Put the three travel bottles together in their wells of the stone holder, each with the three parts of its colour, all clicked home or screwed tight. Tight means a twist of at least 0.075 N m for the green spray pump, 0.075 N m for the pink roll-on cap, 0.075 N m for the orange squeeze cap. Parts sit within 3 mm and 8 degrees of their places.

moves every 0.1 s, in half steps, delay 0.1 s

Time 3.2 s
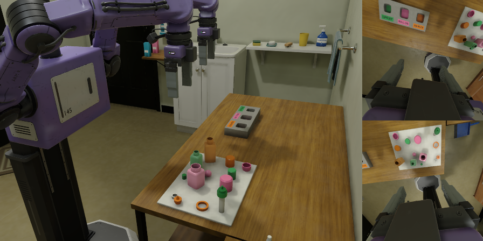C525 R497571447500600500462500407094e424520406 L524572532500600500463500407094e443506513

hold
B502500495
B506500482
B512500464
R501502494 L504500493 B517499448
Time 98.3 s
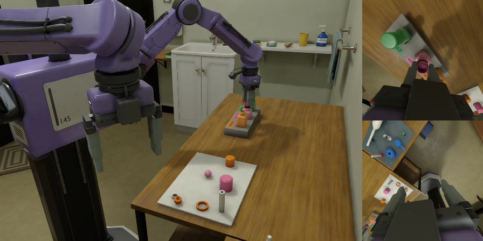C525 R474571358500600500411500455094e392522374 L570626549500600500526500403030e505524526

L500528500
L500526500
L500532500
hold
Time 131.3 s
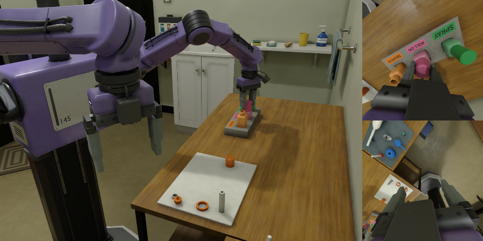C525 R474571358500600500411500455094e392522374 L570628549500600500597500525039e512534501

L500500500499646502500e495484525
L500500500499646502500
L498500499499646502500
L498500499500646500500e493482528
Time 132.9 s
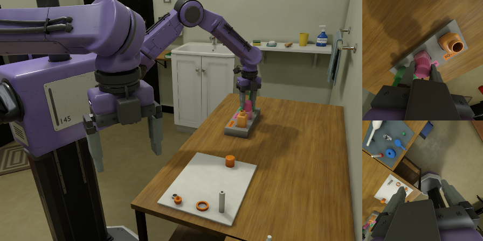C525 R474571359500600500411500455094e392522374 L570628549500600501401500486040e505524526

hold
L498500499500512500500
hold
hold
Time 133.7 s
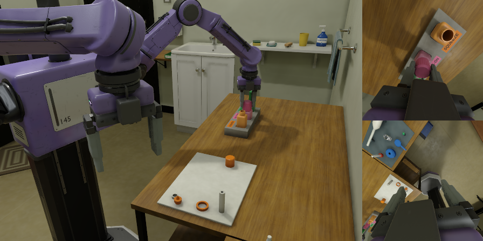C525 R474571358500600500411500455094e392522374 L570628549500600500400500510039e505524528

L498500499499558502500
L498500499499542502500
hold
hold
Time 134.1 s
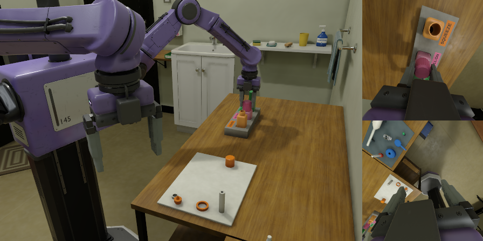C525 R474571359500600500411500455094e392522374 L570628549500600500407500537040e504524531

hold
hold
L500500500500502500511
hold
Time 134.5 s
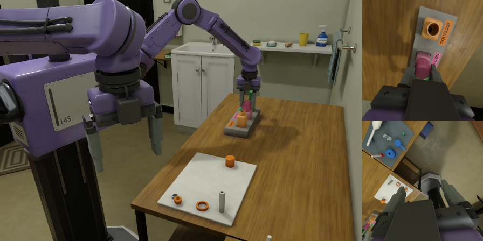C525 R474571358500600500411500455094e392522374 L570628549500600500408500539040e504524532

hold
L500498500
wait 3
L500482500
L500466500
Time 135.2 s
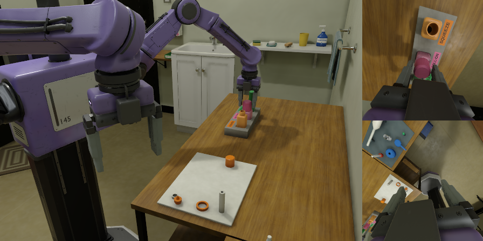C525 R474571358500600500411500455094e392522374 L570628549500600500408500539050e504524532

L499454497
L494456490500498500500
L482468464500492500500e482470468
L470482433500486500497
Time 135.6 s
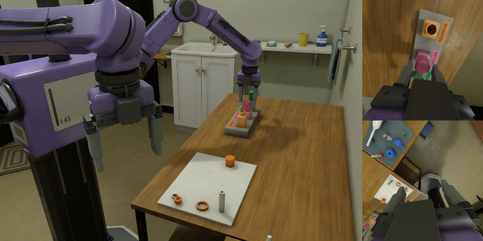C525 R474571359500600500411500455094e392522374 L570622549500600500408500539050e501521531

L455492396500480500500
L442498367500476500500
L435500352500472500500
L429502346499470502500
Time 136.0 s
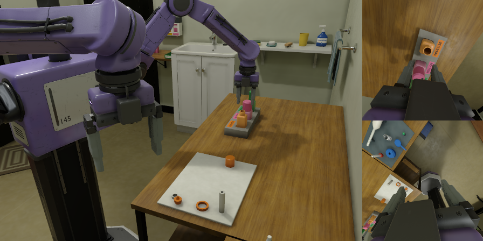C525 R474571359500600500411500455094e392522374 L562620531501600500404500528047e495513518

L430504344499470502500e456472399
L430506344499470502500
L430508344499470502500
L428510343499470502500
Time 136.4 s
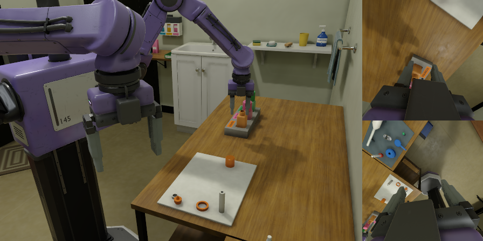C525 R474571359500600500411500455094e392522374 L551620506500600500401500511047e487509501

L428512343499470502500
L429512341499470502500e445506409
L431514342497468501500e445512409
L431516342497468501500
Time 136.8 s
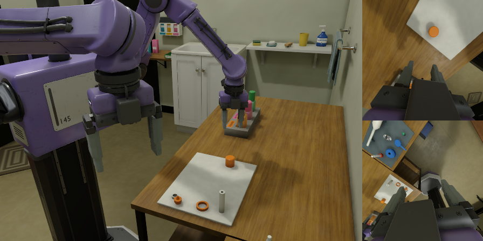C525 R474571359500600500411500455094e392522374 L540622480500600501400500494047e478509486

L431518342497470501500
L431520342499470502500e466518444
L429522341499470502500e485518463
L431524342497470501500e504520474
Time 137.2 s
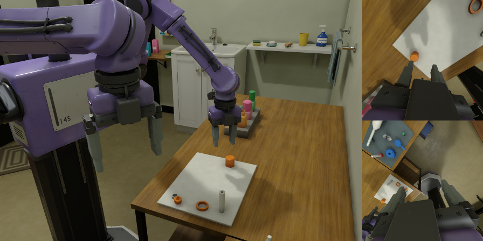C525 R474571358500600500411500455094e392522374 L530625458500600501402500478047e472512476

L431528342497470501500e515526472
L433534343497470501500e522536467
L437544353497472501500e527546458
L445552367497476501500e529554455
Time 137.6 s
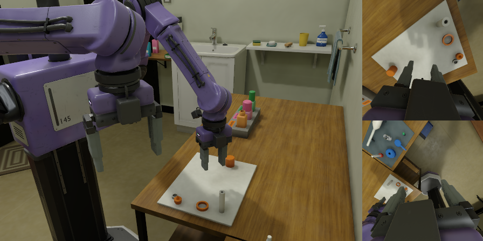C525 R474571359500600500411500455094e392522374 L519630433500600501407500462047e473516471

L459554401497482501500e531550463
L474548438498488499500e530542476
L488532469
hold
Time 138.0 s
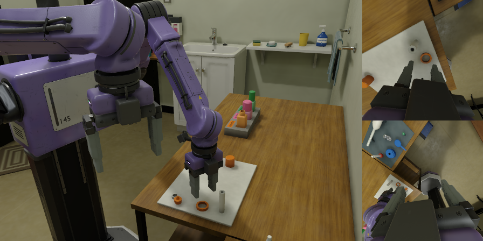C525 R474571358500600500411500455094e392522374 L511638415500600501413500452047e477524464

L500504496
hold
hold
hold
hold
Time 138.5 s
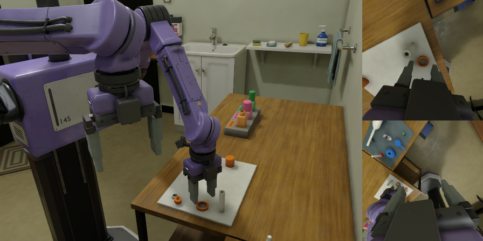C525 R474571358500600500411500455094e392522374 L510640413500600501413500451047e479526463

L500510500
L498522499e514512497
L498532499e519518495
L499534497e522520494
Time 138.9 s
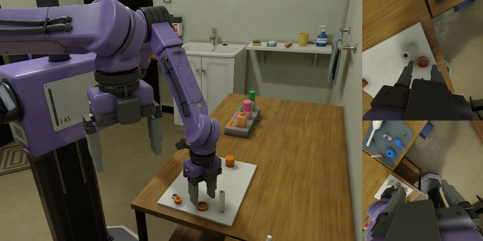C525 R474571358500600500411500455094e392522374 L510642413500600501413500451047e479527463

L499532497e516520493
L499524497e509516493
L499516502e505510496
Le501504498
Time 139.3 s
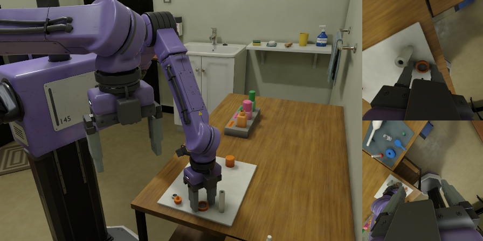C525 R474571358500600500411500455094e392522374 L510647413500600501413500451047e482530462

hold
hold
hold
L498500499500500500485
hold
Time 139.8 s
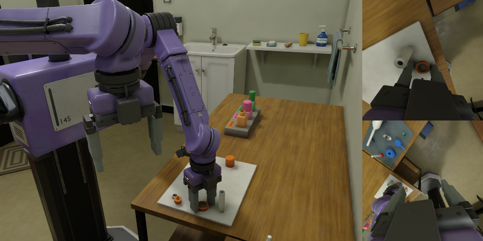C525 R474571358500600500411500455094e392522374 L510648413500600500413500451046e482531462

hold
L500500500
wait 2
L501488503
L504478509
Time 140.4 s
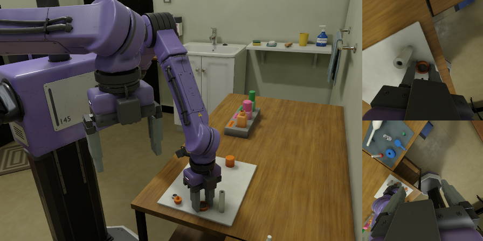C525 R474571358500600500411500455094e392522374 L510648413500600500413500451035e482531462

L516466535
L533462566
L550458604
L560456629500498500500
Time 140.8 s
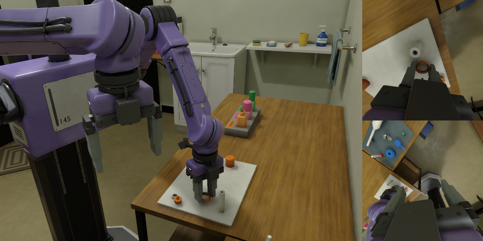C525 R474571358500600500411500455094e392522374 L514642422500600500413500451035e484524468

L566458647
L569458653
L568460655502498501500
L570462656
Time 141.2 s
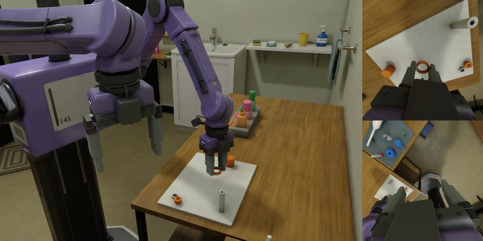C525 R474571358500600500411500455094e392522374 L524636443500600499413500450035e488517481

L570464656
L572464657
L572466657502498501500
L573466655
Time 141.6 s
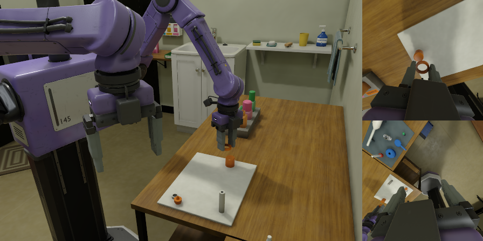C525 R474571358500600500411500455094e392522374 L536629468500600499414499449035e491512499

L572466657
L572466657501498498500
L573468658
L572470657503498499500e502508559
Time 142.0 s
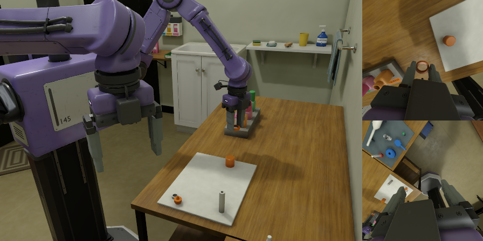C525 R474571358500600500411500455094e392522374 L547624493499600499414499449035e492511517

L571472654503498499500e506506525
L567472645e512506496
L554478616e515508486
L540484582e514510492
